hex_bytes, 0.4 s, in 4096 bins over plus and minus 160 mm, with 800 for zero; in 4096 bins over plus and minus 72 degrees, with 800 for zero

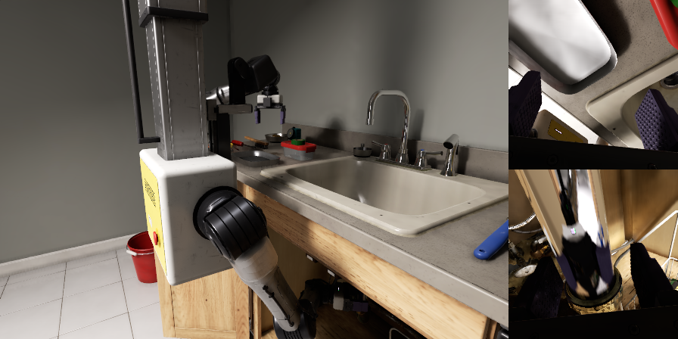R 384 721 907, 97 0 -22, -22 0 -97, 68. L 64 107 1220, 0 100 -1, 95 0 -32, 94. Base. Camera 1187, 0 25 97, 100 1 0

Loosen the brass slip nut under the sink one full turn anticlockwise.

80480E7EC64E7F87FAB36800800800800800800000800800800
